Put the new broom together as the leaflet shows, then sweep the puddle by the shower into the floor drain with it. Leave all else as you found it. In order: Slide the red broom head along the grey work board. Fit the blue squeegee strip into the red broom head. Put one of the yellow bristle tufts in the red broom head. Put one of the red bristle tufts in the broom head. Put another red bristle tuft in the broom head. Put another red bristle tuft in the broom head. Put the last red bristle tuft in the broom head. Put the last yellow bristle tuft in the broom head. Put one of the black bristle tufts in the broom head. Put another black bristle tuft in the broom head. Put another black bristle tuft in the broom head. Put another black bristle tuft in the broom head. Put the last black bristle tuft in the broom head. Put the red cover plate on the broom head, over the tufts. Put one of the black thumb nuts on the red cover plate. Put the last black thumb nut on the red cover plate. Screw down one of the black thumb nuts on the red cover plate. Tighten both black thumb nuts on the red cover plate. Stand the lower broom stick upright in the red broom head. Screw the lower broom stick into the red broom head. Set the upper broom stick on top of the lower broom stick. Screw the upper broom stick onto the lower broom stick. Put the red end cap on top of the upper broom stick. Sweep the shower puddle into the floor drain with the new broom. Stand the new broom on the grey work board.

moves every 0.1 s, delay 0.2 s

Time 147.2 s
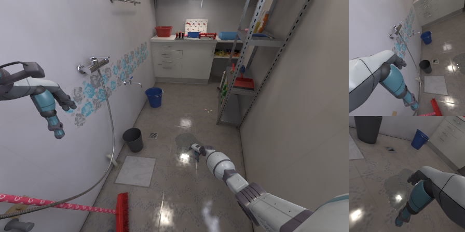C542 R548759397500600501461499592119t521486652i530630654m506630655e582648278 L410567321500600501539501408119t521513652i530370654m506370654e347566223 E477542

hold
R497492498t500503501i500497501m500496500 L500502500t500497501i500503501m500504500
R493480495t500507501i500493501m500493500 L500505500t500493501i500507501m500507500
R487466491t500510501i500490501m500490500 L501508500t500490501i500510501m500510500
R483455487t500510500i500490500m500490500 L501510500t500490500i500510500m500510500
R480448486t500510500i500491500m500489500 L501514500t500490500i500509500m500511500
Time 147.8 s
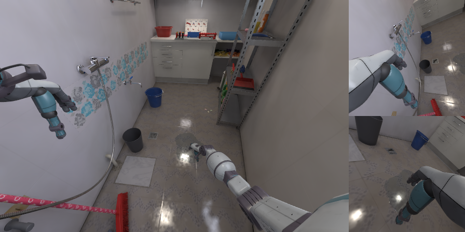C542 R546754396500600501461499592112t521492653i530623655m506625654e584649275 L410569321500600501539500408112t522508653i530377655m506375654e347566223 E477542

R480446486t500510500i500490500m500489500 L501517500t500490500i500510500m500511500
R480446486t500511500i500490500m500489500 L502519500t500489500i500510500m500511500
R480447485t500511500i500490500m500490500 L502520500t500489500i500510500m500510500
R480447485t500511500i500490500m500490500 L502521500t500489500i500510500m500510500
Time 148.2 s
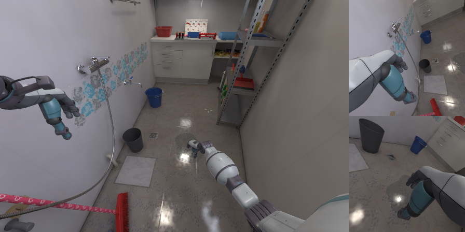C542 R539733390500600501461499592085t521505653i530610655m506610654e588652264 L410574321500600501539501408085t522495653i530390655m506390654e347569221 E477542

R480447486t500510500i500490500m500489500e498503489 L501520501t500490500i500510500m500511500
R479447486t500510500i500489500m500489500 L501521500t500490500i500511500m500511500
R479446486t500509500i500489500m500489500 L501521501t500491500i500505500m500505500
R479446485t500509500i500489500m500490500 L502522500t500498500i500505500m500505500
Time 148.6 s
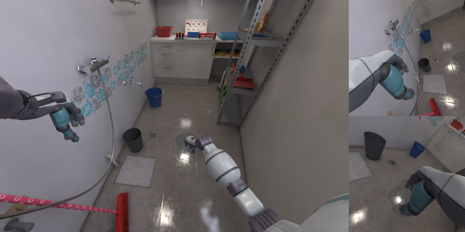C542 R531711384500600502461499592058t521518653i530597655m506597655e589653257 L411583321500600501539500408058t522482653i530403655m506403655e347573219 E477542

R480447485t500509500i500494500m500489500 L502521500t500498500
R479447486t500510500i500494500m500495500 L502521500i500503500m500501500e500505493
R479446486t500499500i500497500m500499500 L501520500t500491498i500507498m500503499
R479446486t501507498i500490498m500496499 L501520500t500498500i500501500m500501500
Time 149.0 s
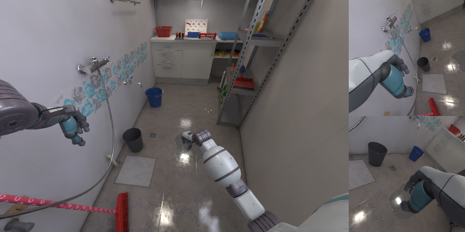C542 R523690378500600502461498592034t521530653i530585655m506583655e588654255 L412592321500600501539500408046t522476653i530409655m506410654e348577217 E477542

R479446485t500501500i500498500m500498500 L502521501
R479446486t500502500i500498500m500499500 L502522501
R479446486498500500500t500509498i500495498m500497499 L502521501
R479446486t499500500i500501500m499500500 L502521500
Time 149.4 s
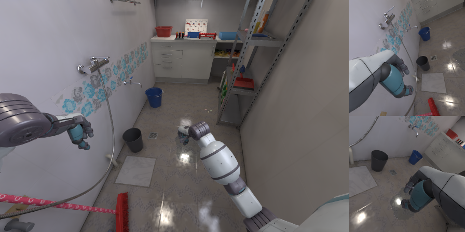C542 R514665371500600502461498592026t522534653i530579655m506581654e584654259 L412601322500600501539500408043t521474653i530411655m506410654e349581214 E477542

R478446486t500501500i500501500m500499500 L501520500
R479446486t500497501i500504501m500502500 L501520500499500500500
R479445486 L501518500
R479445486 L502516500
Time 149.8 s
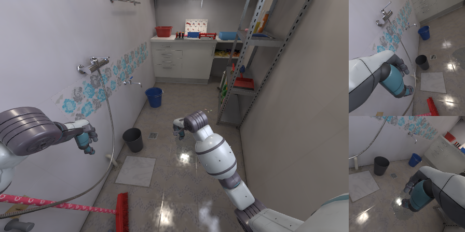C542 R507646366500600501461499592022t521536653i530579654m506580654e579653266 L413608322500600500539500408043t521474653i530411655m506410654e349583212 E477542

R478446486 L502518499e501505497
R503512502500500500500 L498500499500500500500
hold
hold
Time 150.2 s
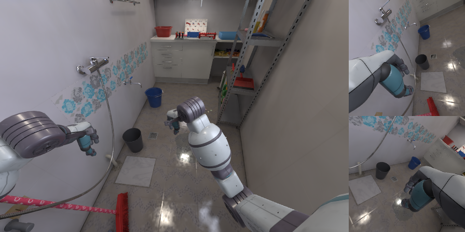C542 R499626360499600501461499592024t522536653i530580654m506581654e569650277 L412611322500600500539500408043t521474653i530411655m506410654e349585211 E477542

hold
hold
L498501500
Le497492501
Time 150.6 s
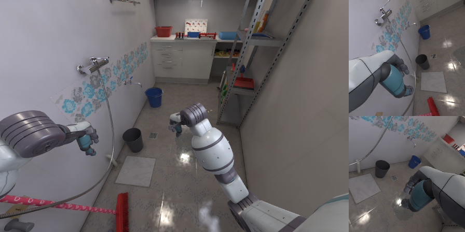C542 R503636363499600500461499592025t522536653i530580654m506581654e573652272 L412610322499600500539500408043t521474653i530411655m506410654e349585212 E477542

Le495487500
L498500500
hold
hold
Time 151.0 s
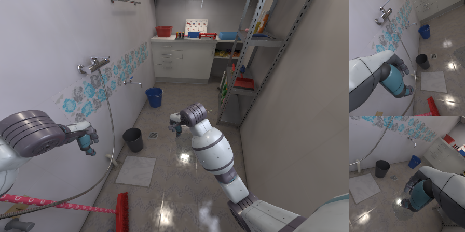C542 R503636363499600501461499592025t522536653i530580654m506581654e574652272 L412611322500600500540500408043t521474653i530411655m506410654e349582212 E477542

hold
hold
E503500
E519501
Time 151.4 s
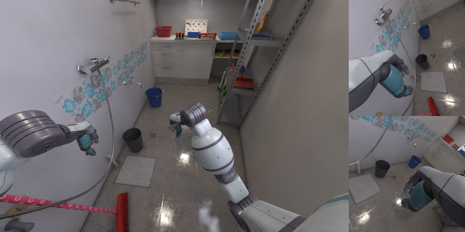C542 R503636363499600501461499592025t522536653i530580654m506581654e574652272 L412610322500600500540500408043t521474653i530411655m506410654e349581212 E477542

E546502
E579503
E612504
E638505
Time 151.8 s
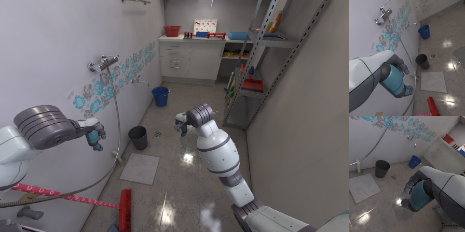C542 R516636362499600501470499595025t522536653i530580654m506581654e578652265 L421610330500600500531500405043t521474653i530411655m506410654e348581226 E482542

E656506
E663507
E659506
E644506
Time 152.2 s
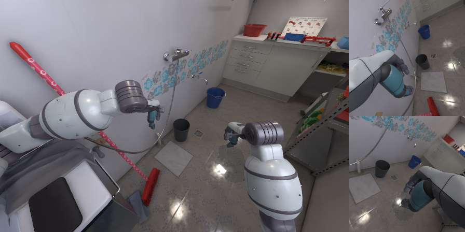C543 R584636334500600501525499597025t522536653i530580654m506581654e585651219 L486610356500600500476500403043t521474653i530411655m506410654e369581307 E514543

E620505
E588504
E553502
hold
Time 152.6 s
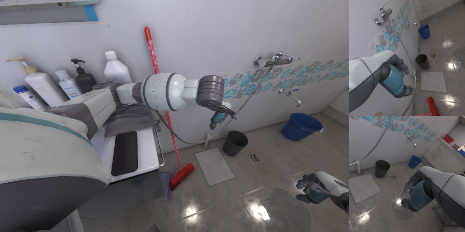C545 R628635271500600501574499567025t522536653i530580654m506581654e566651174 L559609343500600500427500432043t521474653i530411655m506410654e434580366 E547545

hold
hold
hold
hold
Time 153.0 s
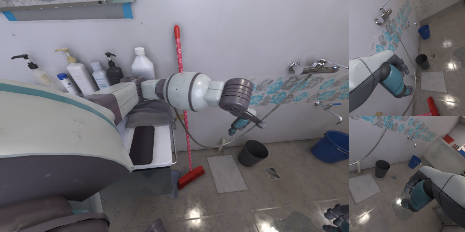C545 R633635254500600501582499557025t522536653i530580654m506581654e558651166 L574609334500600500418500442043t521474653i530411655m506410654e453580374 E555545

hold
hold
R500497500 L500497500
R500492500e501493499 L500492500e501504495
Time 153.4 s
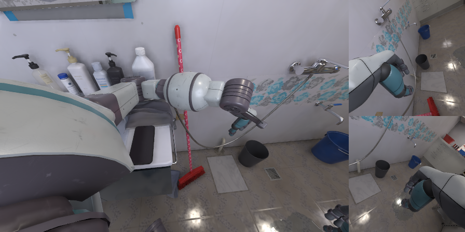C545 R633635254500600501582499557025t522536653i530580654m506581654e558651166 L574609334500600500418500442043t521474653i530411655m506410654e453580374 E555545

R501487500e501486498 L500487500e501503493
R501483500500500499500e501481498 L500483499e500499492
R500480500e501480499 L500480500e501493493
R500475501e502478500 L500475500e502490493
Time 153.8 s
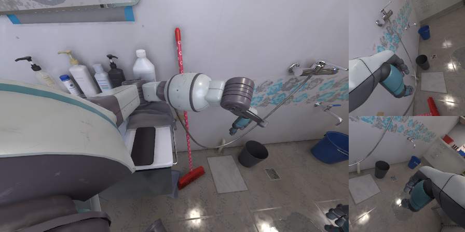C545 R634634254501600501582499557025t522536653i530580654m506581654e560651166 L574609335500600500418500442043t521474653i530411655m506410654e454584373 E555545

R500472501e504476502 L500472500e503488494
R500473500e504476501 L500473500e502487494
R500476500e502477500 L501476500e501485495
R500477500e501477500 L501477500501500499500e501484495
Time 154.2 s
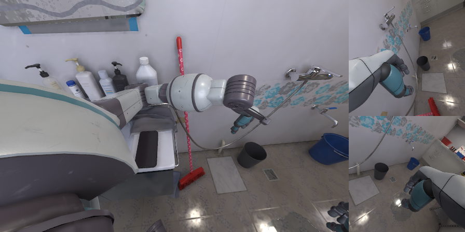C545 R635633256501600501582498557025t522536653i530580654m506581654e562651168 L576607336500600500418500442043t521474653i530411655m506410654e456589372 E555545

R500476500e501477500 L500477500e501484496
R501477500e501478500 L500478500e500484496
R501477501e501478500 L500478500e501483496
R500478501e500478499 L500478500e501483496
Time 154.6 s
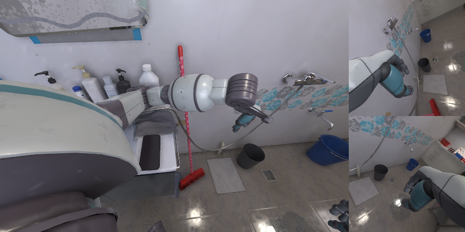C545 R637632257501600501582499557025t522536653i530580654m506581654e565651169 L578606337501600501418501442043t521474653i530411655m506410654e458592371 E555545

R500478500e499477498 L500478500e500482496
R500478500e499477498 L500477500e500481496
R501475500e500476499 L500474500e501480496
R501475500e499476499 L500476500e500480496
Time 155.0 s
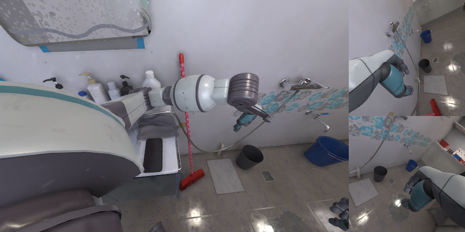C545 R639632258501600501582499557025t522536653i530580654m506581654e567651170 L580607339501600501418501442043t521474653i530411655m506410654e460595371 E555545

R500476500e499475498 L500477500e499480495
R500476500501500499500e498475498 L500476500e499479495
R500476500e498475498 L500476500e499478495
R500476500e499474498 L500476500e499478495
